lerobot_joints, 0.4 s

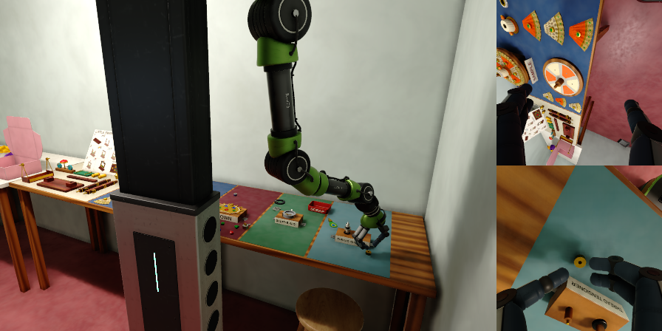R joints 40 1 70 -17 -33 -155, 396 -504 831, 0 0 -100, -59 81 0, 25, tips 0 -22 129, 12 21 131, -12 21 131. L joints 33 -23 128 -28 -111 -35, 281 427 1048, 33 34 -88, -94 6 -33, 126, tips 0 75 145, 12 -74 147, -12 -74 147. Torso joints 834. Base. Camera -689 -454 1441, 89 36 -29, 38 -93 0
{"right_j1.pos": 39.6, "right_j2.pos": 0.7, "right_j3.pos": 70.4, "right_j4.pos": -16.8, "right_j5.pos": -32.8, "right_j6.pos": -154.7, "right_grip.pos": 20, "right_thumb_x.pos": 0.0, "right_thumb_y.pos": -21.7, "right_thumb_z.pos": 129.5, "right_index_x.pos": 11.5, "right_index_y.pos": 20.7, "right_index_z.pos": 130.9, "right_middle_x.pos": -11.5, "right_middle_y.pos": 20.7, "right_middle_z.pos": 130.8, "left_j1.pos": 33.1, "left_j2.pos": -22.8, "left_j3.pos": 127.8, "left_j4.pos": -28.4, "left_j5.pos": -110.7, "left_j6.pos": -34.9, "left_grip.pos": 100, "left_thumb_x.pos": 0.0, "left_thumb_y.pos": 75.2, "left_thumb_z.pos": 145.4, "left_index_x.pos": 11.5, "left_index_y.pos": -74.1, "left_index_z.pos": 146.5, "left_middle_x.pos": -11.5, "left_middle_y.pos": -74.1, "left_middle_z.pos": 146.5, "t1.pos": 833.7, "forward.pos": 0.0, "left.pos": 0.0, "turn_left.pos": 0.0}

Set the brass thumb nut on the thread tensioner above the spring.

{"right_j1.pos": 39.5, "right_j2.pos": 3.0, "right_j3.pos": 62.8, "right_j4.pos": -19.8, "right_j5.pos": -27.8, "right_j6.pos": -151.3, "right_grip.pos": 20, "right_thumb_x.pos": 0.0, "right_thumb_y.pos": -21.1, "right_thumb_z.pos": 129.3, "right_index_x.pos": 11.5, "right_index_y.pos": 20.2, "right_index_z.pos": 130.8, "right_middle_x.pos": -11.5, "right_middle_y.pos": 20.3, "right_middle_z.pos": 131.1, "left_j1.pos": 33.1, "left_j2.pos": -22.8, "left_j3.pos": 127.8, "left_j4.pos": -28.4, "left_j5.pos": -110.6, "left_j6.pos": -34.9, "left_grip.pos": 100, "left_thumb_x.pos": 0.0, "left_thumb_y.pos": 75.2, "left_thumb_z.pos": 145.4, "left_index_x.pos": 11.5, "left_index_y.pos": -74.1, "left_index_z.pos": 146.5, "left_middle_x.pos": -11.5, "left_middle_y.pos": -74.1, "left_middle_z.pos": 146.5, "t1.pos": 833.7, "forward.pos": -0.1, "left.pos": -0.1, "turn_left.pos": 0.0}
